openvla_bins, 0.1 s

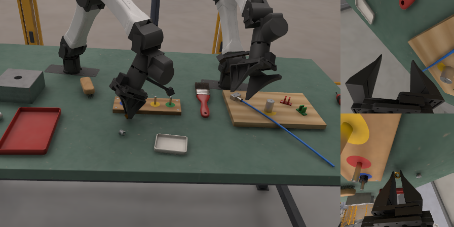R -124 2 982, -47 85 24, 53 50 -69, 15. L 212 -63 961, -20 97 -17, 72 26 64, 75. Camera 576, 7 -83 -56

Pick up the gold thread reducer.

128 129 129 128 128 128 17 128 128 128 128 128 128 255
